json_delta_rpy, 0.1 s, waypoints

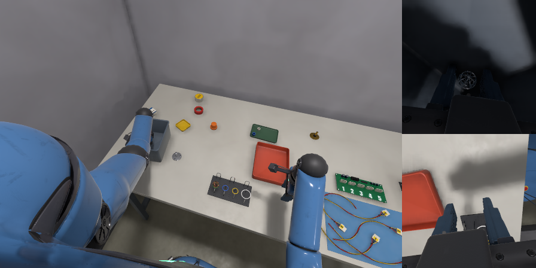R 503 -142 144, 6 1 -100, -99 -12 -6, 42. L 499 546 23, -23 13 -96, -50 -87 0, 38. Base. Camera 100 32 862, 57 26 -78, 41 -91 0

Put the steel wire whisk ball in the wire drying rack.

{"right": {"position": {"x": -0.7, "y": 0.3, "z": 0.3}, "rotation": {"roll": 0.2, "pitch": 0.2, "yaw": -0.1}}, "left": {"position": {"x": -0.2, "y": 0.6, "z": 0.6}, "rotation": {"roll": 0.4, "pitch": 0.7, "yaw": 0.1}, "grip": 0.24}, "base": {"forward": 0.0, "left": -0.1, "turn_left": 0.0}}
